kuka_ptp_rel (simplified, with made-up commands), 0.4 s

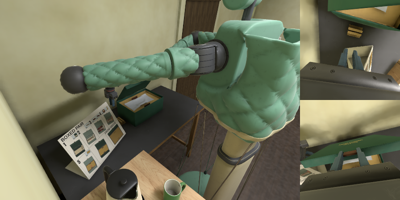R joints 86 8 -105 114 36 -83 101, 640 238 1162, 66 18 -73, 26 -97 0, 40. L joints 76 74 -103 108 77 -66 -38, 638 519 1000, 0 0 -100, -96 -27 0, 16. Torso joints 929. Base. Camera -415 814 1707, 72 -44 -53, -51 -86 1

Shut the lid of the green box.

R: PTP_REL {A1 -4.58, A2 -1.43, A3 -7.10, A4 4.01, A5 -13.07, A6 -5.10, A7 8.33}
R: GRIP(36.0)
L: PTP_REL {A1 -0.01, A2 -0.07, A3 0.00, A4 -0.11, A5 0.06, A6 0.00, A7 -0.06}
